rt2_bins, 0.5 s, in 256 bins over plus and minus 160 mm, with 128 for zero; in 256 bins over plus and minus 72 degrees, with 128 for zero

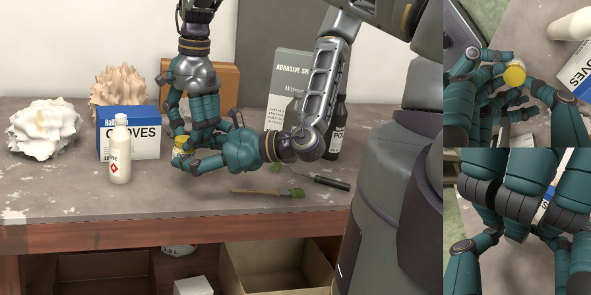R 595 -427 892, 93 -15 -33, -10 -98 16, 57, tips 0 -44 231, 37 125 231, 0 41 234, -37 125 231. L 603 -444 942, 0 0 -100, 87 -50 0, 44, tips 0 31 231, 37 -38 234, 0 -41 235, -37 -11 234. Camera 272 740 1450, 17 -90 -40, -97 -23 10

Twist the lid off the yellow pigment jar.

0 128 128 128 128 128 128 201 128 128 128 128 128 128 128 128 128 128 128 128 128 127 129 128 128 128 220 128 126 127 128 131 128 128 130 127 128 129 128
